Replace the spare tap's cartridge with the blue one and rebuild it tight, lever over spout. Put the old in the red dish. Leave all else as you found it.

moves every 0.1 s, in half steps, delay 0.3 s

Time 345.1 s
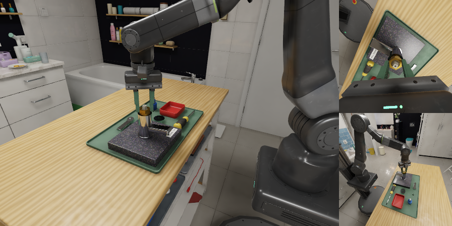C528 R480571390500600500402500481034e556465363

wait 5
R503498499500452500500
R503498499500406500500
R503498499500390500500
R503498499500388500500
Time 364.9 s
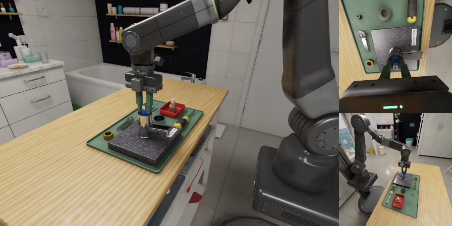C528 R481572390500600500590500455035e555466363

R502460501500500500509
R494446501
R480444502
R444464507
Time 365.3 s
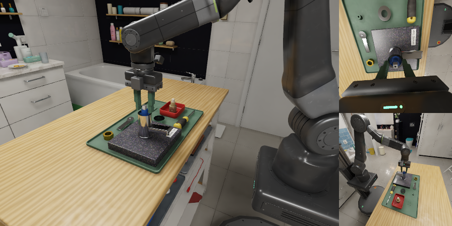C528 R480568390500600500589500455047e557465363

R408492510
R388518512
R388536512500502500500
R405564511
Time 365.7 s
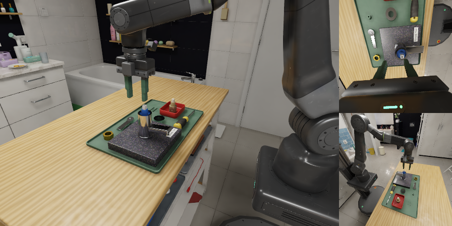C528 R469561391500600500589500455047e550468364

R426588508
R457598504
R482592503
R497566501
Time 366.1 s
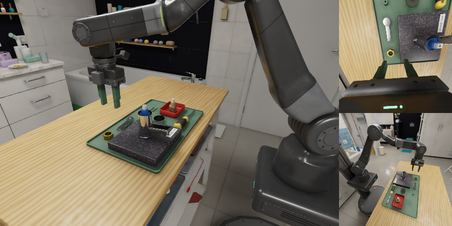C528 R449571394501600500589499455047e534479366

R502540501
R503516499
hold
hold
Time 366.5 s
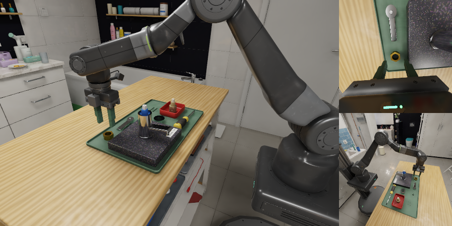C528 R445588394501600500589499455047e524489367

hold
R502510501
R502524501
R502538501
R503542499
